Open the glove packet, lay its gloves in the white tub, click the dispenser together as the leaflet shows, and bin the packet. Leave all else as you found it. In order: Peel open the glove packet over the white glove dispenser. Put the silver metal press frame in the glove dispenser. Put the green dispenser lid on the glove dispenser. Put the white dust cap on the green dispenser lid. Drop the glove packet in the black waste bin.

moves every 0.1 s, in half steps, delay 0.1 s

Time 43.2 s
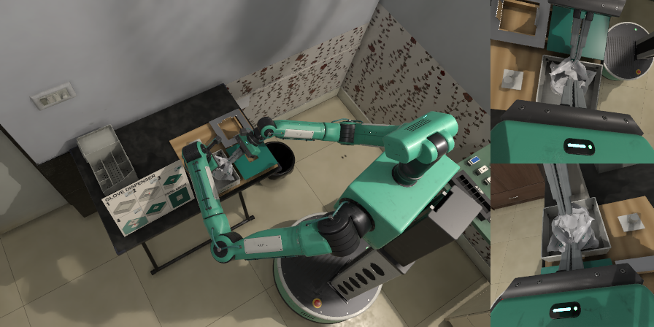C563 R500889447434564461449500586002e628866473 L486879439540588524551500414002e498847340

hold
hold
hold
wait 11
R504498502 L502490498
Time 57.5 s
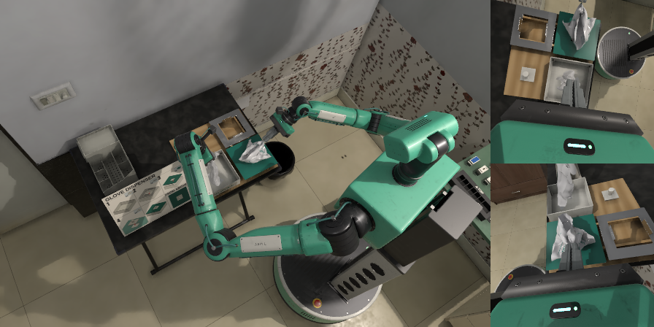C563 R536880469434564461449500586002e663867488 L481856436540588524552500414002e492835340

hold
hold
hold
hold
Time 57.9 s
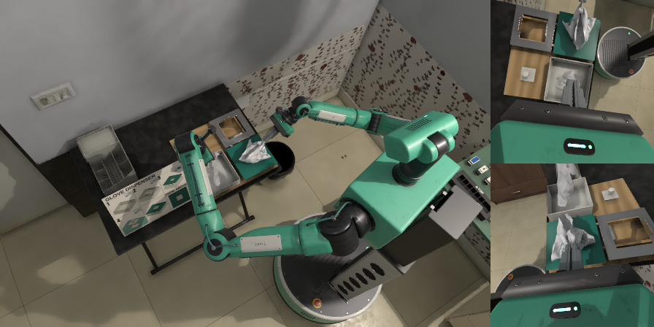C563 R536880469434565461449500586002e663867488 L481856436540588524552500414002e492835340

hold
hold
hold
hold
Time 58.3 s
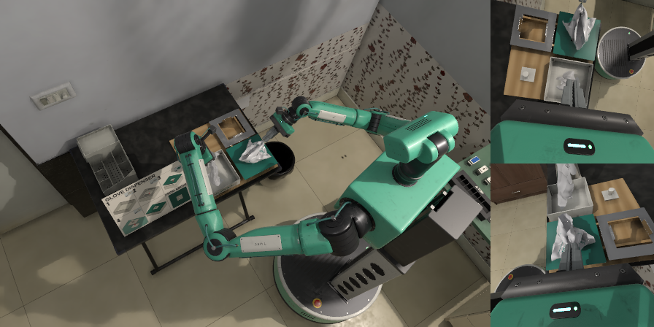C563 R536880469434565461449500586002e663867488 L481856436540588524552500414002e492835340

hold
hold
hold
hold
hold
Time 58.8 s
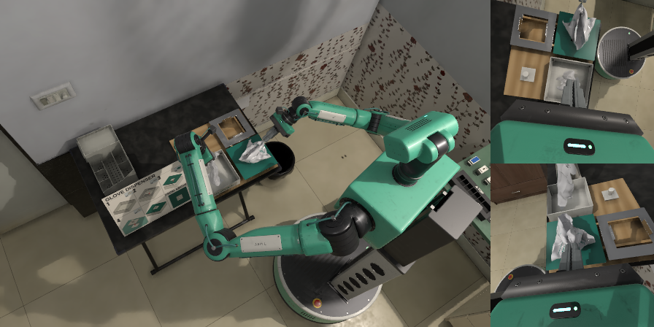C563 R536880469434565461449500586002e663867488 L481856436540588524552500414002e492835340

hold
hold
hold
hold
